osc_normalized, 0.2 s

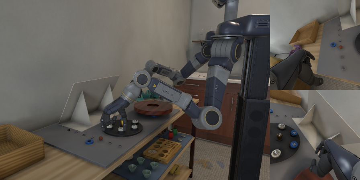R 549 -61 144, 0 0 -100, 100 9 0, 10, tips 18 29 106, 18 65 108, 6 43 74, -10 40 66, -22 39 60. L 520 411 139, -1 -1 -100, -96 -27 1, 47, tips 15 -3 125, 15 -88 125, 6 -43 74, -10 -40 65, -21 -39 59. Base. Camera 269 1132 455, 22 -96 -20, -97 -22 1

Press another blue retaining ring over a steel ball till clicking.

[-0.163, -0.249, -0.003, 0.003, -0.003, -0.051, 0.78, 0.000, 0.000, 0.000, 0.000, 0.000, 0.000, 0.000, 0.000, 0.000, 0.000, 0.000, 0.000, 0.000, 0.000, 0.000, 0.234, -0.129, -0.003, 0.013, -0.002, -0.099, 0.07, 0.000, -0.010, -0.026, 0.000, 0.019, -0.034, 0.000, 0.000, 0.000, 0.000, 0.000, 0.000, 0.000, 0.000, 0.000, 0.000, 0.000, 0.000]
